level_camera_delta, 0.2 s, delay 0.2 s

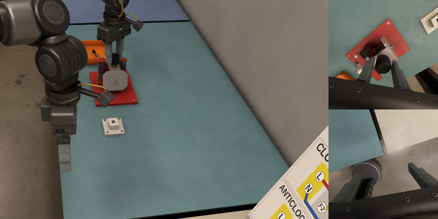R -162 631 791, 0 100 0, 13 0 -99, 110. L -115 729 1395, 0 100 0, -61 0 -79, 38. Camera 868, 4 55 83, 100 -7 0

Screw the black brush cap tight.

R500500500 L500500500500414500500
